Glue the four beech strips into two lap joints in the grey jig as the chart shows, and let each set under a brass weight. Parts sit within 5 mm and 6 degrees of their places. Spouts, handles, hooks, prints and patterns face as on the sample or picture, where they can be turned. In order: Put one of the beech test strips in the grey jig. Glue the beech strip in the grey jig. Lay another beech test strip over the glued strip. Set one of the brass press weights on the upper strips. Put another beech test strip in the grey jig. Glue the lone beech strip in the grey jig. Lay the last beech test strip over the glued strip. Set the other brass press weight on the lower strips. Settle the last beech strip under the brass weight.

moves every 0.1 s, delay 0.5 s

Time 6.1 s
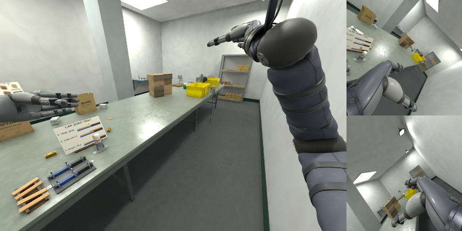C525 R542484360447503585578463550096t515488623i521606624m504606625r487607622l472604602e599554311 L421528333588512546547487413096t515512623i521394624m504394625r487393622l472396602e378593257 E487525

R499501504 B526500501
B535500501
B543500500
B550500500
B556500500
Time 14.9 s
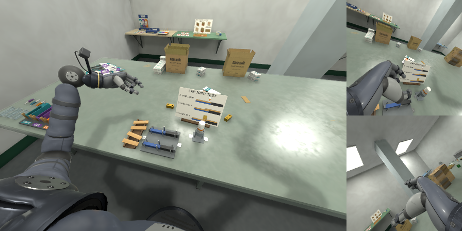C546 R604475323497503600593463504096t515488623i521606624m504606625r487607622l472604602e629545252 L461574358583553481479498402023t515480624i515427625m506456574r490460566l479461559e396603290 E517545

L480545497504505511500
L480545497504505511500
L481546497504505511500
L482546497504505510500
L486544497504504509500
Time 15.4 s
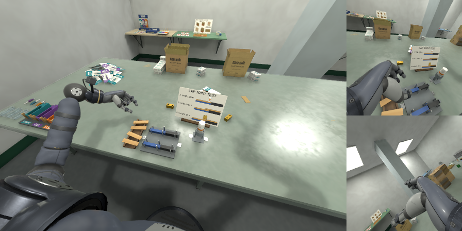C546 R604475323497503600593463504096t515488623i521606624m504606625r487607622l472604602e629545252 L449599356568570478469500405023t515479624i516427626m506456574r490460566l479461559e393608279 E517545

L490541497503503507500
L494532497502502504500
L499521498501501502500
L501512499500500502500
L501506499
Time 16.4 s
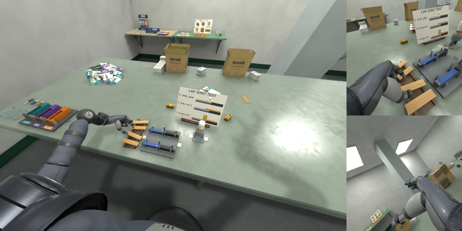C546 R604475323497503600593463504096t515488623i521606624m504606625r487607622l472604602e629545252 L436638353545587479458500409023t515479624i516427626m506456575r490460566l479461559e393614266 E517545

L502506499
L504513498
L505516498500500499500
L504515498
L503513498
L503510499
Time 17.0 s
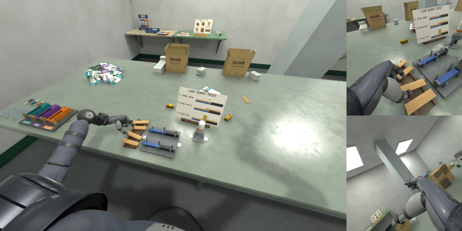C546 R604475323497503600593463504096t515488623i521606624m504606625r487607622l472604602e629545252 L436639354545587479458500409023t515479624i516427626m506456575r490460566l479461559e393614266 E517545

L502506499
L501504499
hold
hold
hold
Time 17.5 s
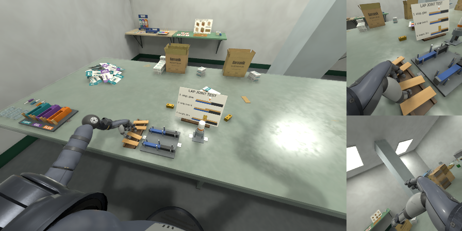C546 R604475323497503600593463504096t515488623i521606624m504606625r487607622l472604602e629545252 L438647352546586479458500409023t515479624i516427626m506456575r490460566l479461559e396617264 E517545

Lt500495500i500506500
hold
Lt500495500i500506500
Lt500496500i500506500
Lt500496500i500506500
Lt500496500i500507500
Lt500498500i500504499
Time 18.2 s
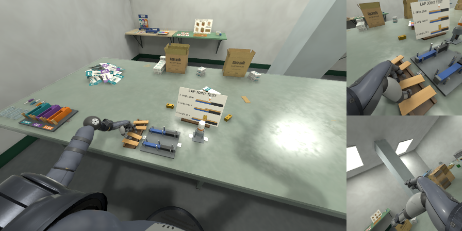C546 R604475323497503600593463504096t515488623i521606624m504606625r487607622l472604602e629545252 L439648352546586479458500409022t515479624i516428626m506456575r490460566l479461559e396618263 E517545

Lt500492498i501509497m500500498r500500498l500500499
Lt501486496i502514495m500500497r500500497l501500497
Lt501485495i502514495
L500495500t501484495i502515495m500500497r500500497l501499497
L500486500m500500497r500500497
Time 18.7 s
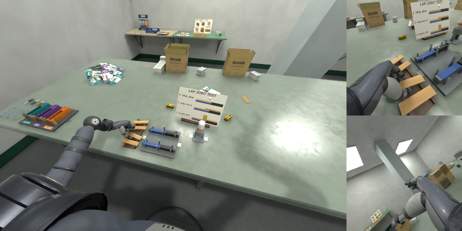C546 R604475323497503600593463504096t515488623i521606624m504606625r487607622l472604602e629545252 L439648352546586479458500409012t515473625i516436626m506456575r490460566l479461559e396617263 E517545

L502476501t501485496m500500497l500500498
L506468501500499500500m500500497r500500497l500500498
L516468503500498500500
L528474505500496500500m500500497r500499497l500499498e505501512
L539482507500494500500e512506514
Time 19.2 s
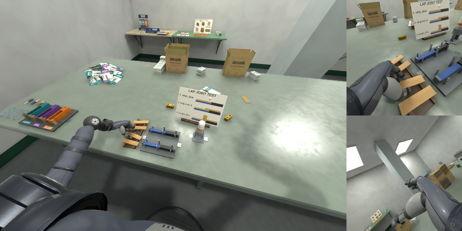C546 R604475323497503600593463504096t515488623i521606624m504606625r487607622l472604602e629545252 L439647352546586479458500409011t515472624i515438625m506456572r490460563l479461556e396617263 E517545

L548489508500493500500m500500497l500499498e518509516
L550496509500493500500m500500497r499499498e522511517
L547502508500493500500e525512516
L538506507500494500500
L525508504500496500500m500499499r500498499l500499500
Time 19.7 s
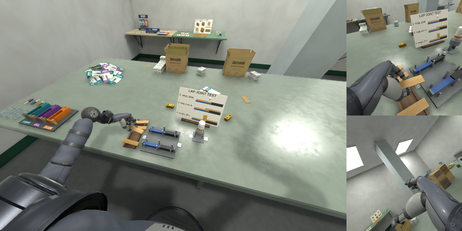C546 R604475323497503600593463504096t515488623i521606624m504606625r487607622l472604602e629545252 L446633354546587481461500408011t515472624i515438625m506456567r490460559l479460553e395615268 E517545

L513508502
L504506501
L501504500
hold
hold
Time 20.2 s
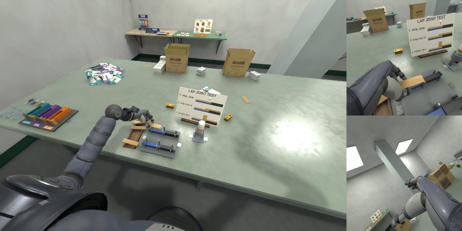C546 R604475323497503600593463504096t515488623i521606624m504606625r487607622l472604602e629545252 L471631358548587486473500404011t515472624i515438625m507456563r490458556l478459551e406621276 E517545

hold
L500504500500499498500
L500509500500499496500
L500513500499499494500
L501515500499499494500
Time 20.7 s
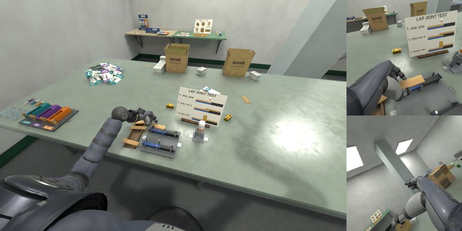C546 R604475323497503600593463504096t515488623i521606624m504606625r487607622l472604602e629545252 L474634359548587487475500403011t515472624i515438625m507455563r490457556l478458551e409622276 E517545

L501515500499500496500
L499512500499500498500
L498509500
L498506500501500501500
L499504500501500503500
L500503500501500504500
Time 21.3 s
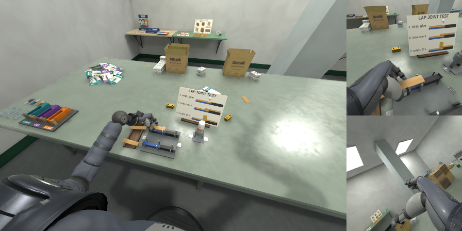C546 R604475323497503600593463504096t515488623i521606624m504606625r487607622l472604602e629545252 L475639359555583487476500403011t515472624i515438625m507455563r490457556l478458551e410625272 E517545

L500502500501500504500
L500502500501500504500
hold
hold
hold
